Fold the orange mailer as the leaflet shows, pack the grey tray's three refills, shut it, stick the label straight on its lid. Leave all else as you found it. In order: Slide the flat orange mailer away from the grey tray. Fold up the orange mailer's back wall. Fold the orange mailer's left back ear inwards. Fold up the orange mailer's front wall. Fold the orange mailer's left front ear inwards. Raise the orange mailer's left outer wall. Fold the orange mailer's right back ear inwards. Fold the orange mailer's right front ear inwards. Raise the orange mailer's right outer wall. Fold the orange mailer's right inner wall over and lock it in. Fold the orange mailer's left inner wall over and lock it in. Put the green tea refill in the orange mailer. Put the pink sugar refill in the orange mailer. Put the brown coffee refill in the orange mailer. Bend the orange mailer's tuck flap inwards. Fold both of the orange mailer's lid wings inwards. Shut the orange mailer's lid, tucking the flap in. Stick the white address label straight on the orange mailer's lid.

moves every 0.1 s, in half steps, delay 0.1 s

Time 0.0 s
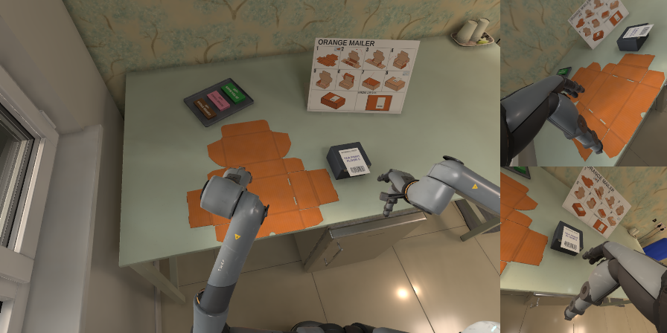C557 R603698351500600501519499598096t517487622i529606624m506607625r482607621e681670298 L493683341500600500481500402096t517513622i529394623m506393625r482393621e476697254

hold
R500496500 L500496500
R500490500e500490500 L500490500e500490500
R500480500e500478500 L501480499e500478500
R501468499e500468500 L501468499e499468499
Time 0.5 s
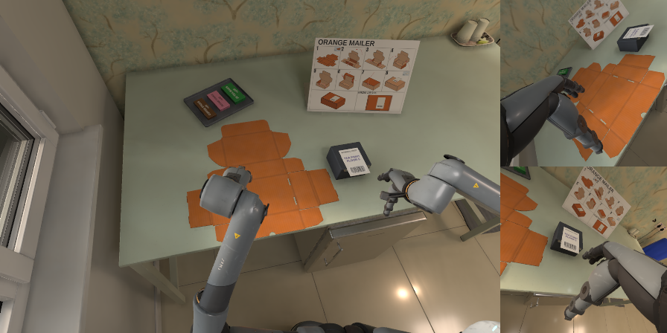C557 R603696351500600501519499598096t517487622i529606624m506607625r482607621e681667298 L493681341500600500481500402096t517513622i529394623m506393625r482393621e476695254

R501460499e500462500 L501460499e500460500
R501452499e499456499 L500452500e500454503
R500450500e499456499 L500450500e501454504
R500454500e500458500 L500454500e500458503
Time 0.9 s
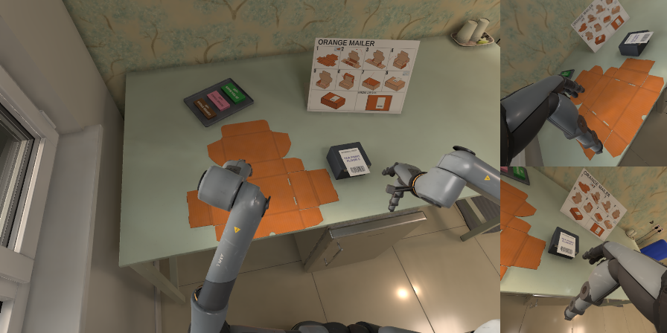C557 R603686351500600501519499598096t517487622i529606624m506607625r482607621e681658297 L493671341501600500481500402096t517513622i529394623m506393625r482393621e476685255

R500456500e500458500 L500456500e500458503
R500458500e500458500 L500458500e500458500
R500460500e500458500 L501460499e499460499
R501460499e500458500 L501458499e499458499
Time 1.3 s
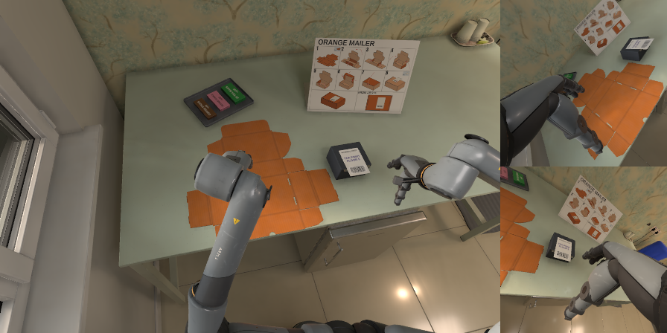C557 R603676351500600501519499598096t517487622i529606624m506607625r482607621e681649297 L493662341500600500481500402096t517513622i529394623m506393625r482393621e476676255

R501458499e500458500 L500456500e500458500
R500458500e500458500 L500458500e500458500
R500458500e500458500 L500460500e500460500
R500456500e500458500 L500458500e500458500
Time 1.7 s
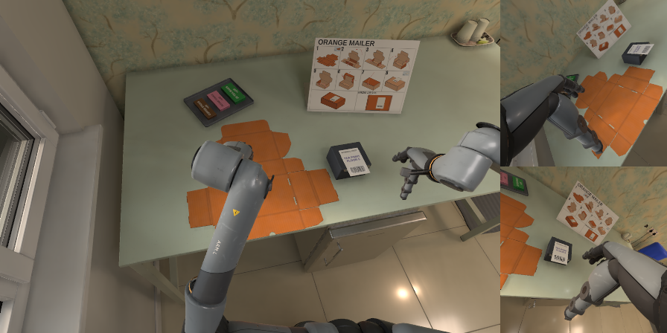C557 R603667351500600501519499598096t517487622i529606624m506607625r482607621e681640297 L493653341501600500481500402096t517513622i529394623m506393625r482393621e476667255

R500458500e500458500 L500458500e500458500
R500460500e500458500 L501458499e500458500
R501460499e500458500 L501458499e500458500
R501458499e500458500 L500458500e500458500
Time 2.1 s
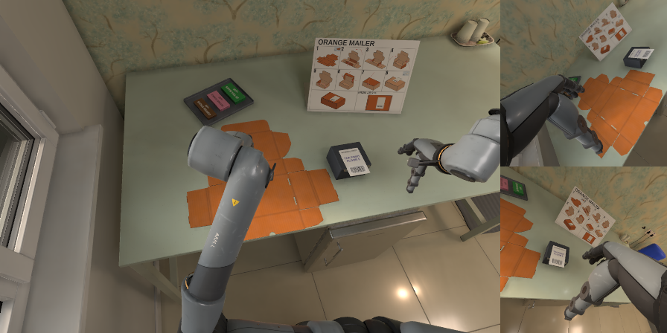C557 R603658351500600501519499598096t517487622i529606624m506607625r482607621e681631297 L493644341500600500481500402096t517513622i529394623m506393625r482393621e476658255

R500458500e500458500 L500458500e500458500
R500458500e500458500 L500458500e500458500
R500458500e500458500 L501460499e500458497
R500458500e500460500 L501460499e499460499
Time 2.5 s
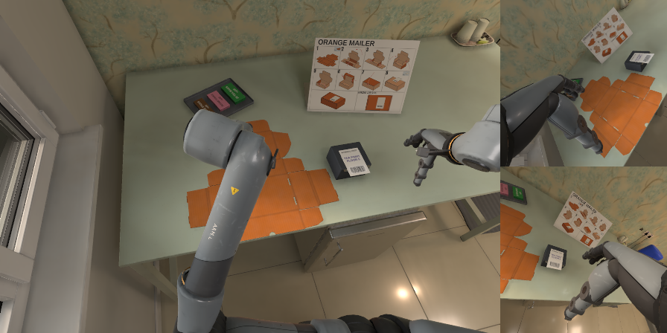C557 R603649351500600501519499598096t517487622i529606624m506607625r482607621e681622297 L493635341500600500481500402096t517513622i529394623m506393625r482393621e476649255

R501460499e500460500 L500460500e500460500
R501466499e501462501 L500464500e499462499
R500474500e503466503 L500472500e498468493
R500484500e501478501 L500484500e499480496
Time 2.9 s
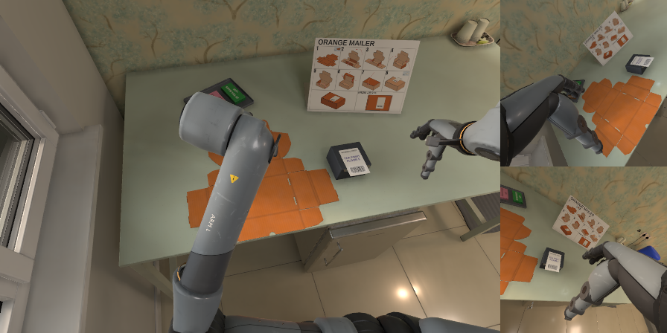C557 R603642351500600501519499598096t517487622i529606624m506607625r482607621e681614298 L493627341500600500481500402096t517513622i529394623m506393625r482393621e476641254

hold
hold
hold
hold
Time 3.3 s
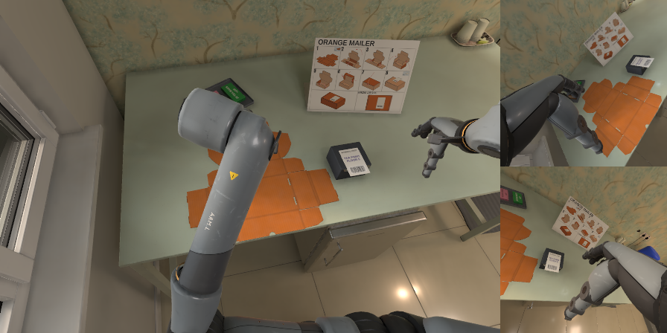C557 R603642351500600501519499598096t517487622i529606624m506607625r482607621e681613298 L493627341501600500481500402096t517513622i529394623m506393625r482393621e476640254

hold
hold
Le500508511
Le499522521
Le500522528
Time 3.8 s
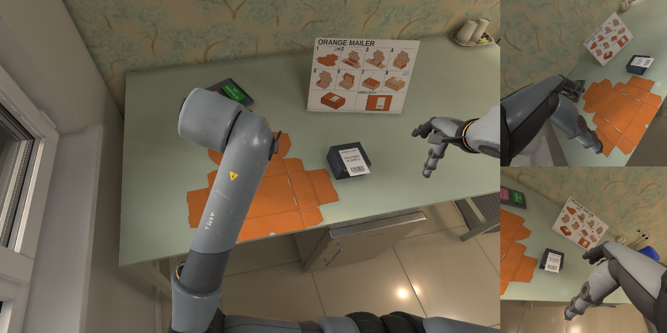C557 R603641351500600501519499598096t517487622i529606624m506607625r482607621e681613298 L493627341500600500481500402096t517513622i529394623m506393625r482393621e476643256

L500500500e500526525
L499500499e502526530
Le503522531
Le503522528
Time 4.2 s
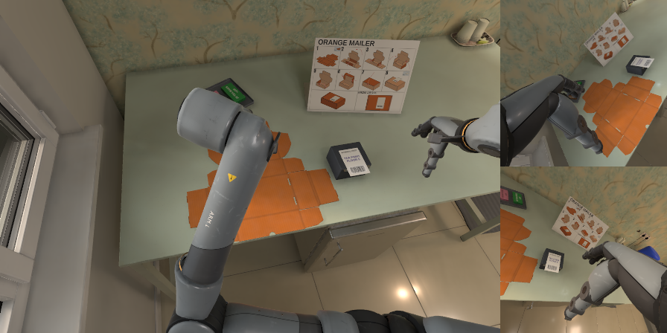C557 R603642351500600501519499598096t517487622i529606624m506607625r482607621e681613298 L493627341501600500481500402096t517513622i529394623m506393625r482393621e476648262

Le505522532
L500500500e506526534
Re500508500 Le509526537
Le509522534
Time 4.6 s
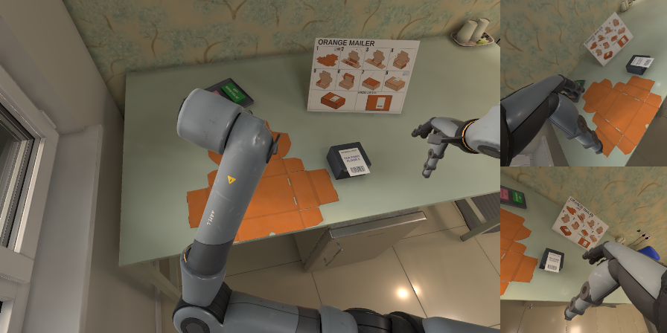C557 R603641351500600501519499598096t517487622i529606623m506607625r482607621e681614298 L493627341500600500480500402096t517513622i529394623m506393625r482393621e478653270

hold
hold
hold
L500498497
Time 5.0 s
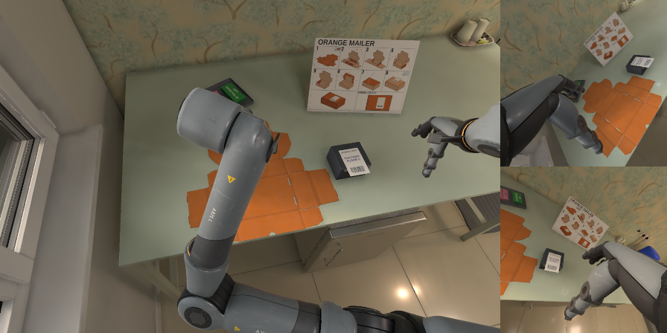C557 R603641351500600501519499598096t517487622i529606623m506607625r482607621e681613298 L493627341500600500480500402096t517513622i529394623m506393625r482393621e478654272

hold
L506504503
L528528517497500500500
L554556530e500518494
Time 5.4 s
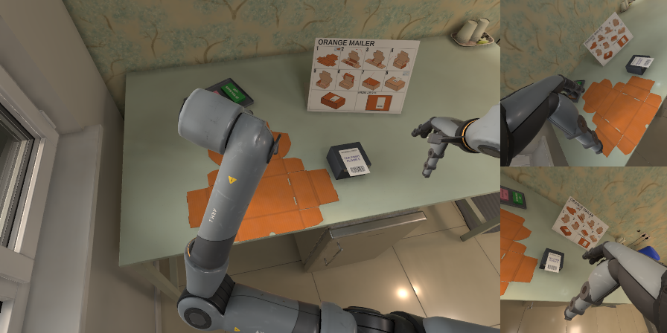C557 R603641351500600501519499598096t517487622i529606623m506607625r482607621e681613298 L495629342500600499480499402096t517513622i529394623m506393625r482393621e478655272

L568568539496500501500e498518490
L571570539496500501500
L571570539496500501500
L570570537497500500500
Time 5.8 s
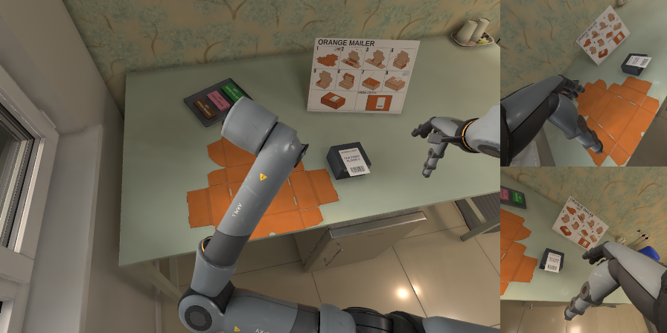C557 R603641351500600501519499598096t517487622i529606623m506607625r482607621e681614298 L510644351499600495480495402096t517513622i529394623m506393625r482393621e478658271

L570570537497500500500
L570570537497500500500
L571570539497500500500
L571568539497500500500
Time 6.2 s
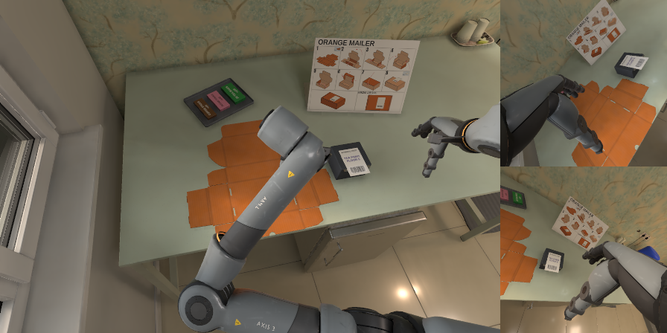C557 R603641351500600501519499598096t517487622i529606623m506607625r482607621e681614298 L524660359498600492481492402096t517513622i529394623m506393625r482393621e478655272

L573568540497502500500
L573570540497502500500
L567568537497500500500e513448532
L560564536497498500500e518512554
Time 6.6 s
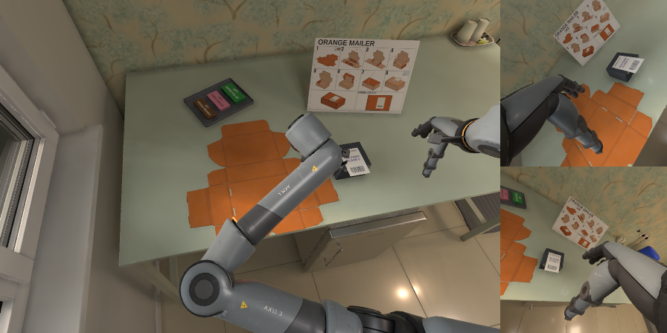C557 R603641351500600501519499598096t517487622i529606623m506607625r482607621e681613298 L539675366497599488480488403096t517513622i529394623m506393625r482393621e480643278

L563564539499498499500e528566572
L567566540497500500500e535574576
L547546526
L521518510
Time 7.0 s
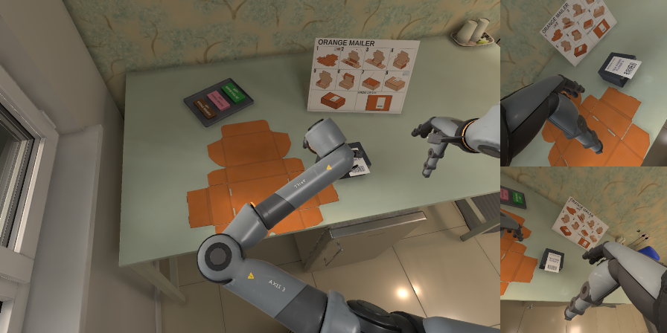C557 R603642351500600501519499598096t517487622i529606623m506607625r482607621e681613298 L551687374497599486480486403096t517513622i529394623m506393625r482393621e486656292

L504500499501500499500
hold
L497498497
B500500503
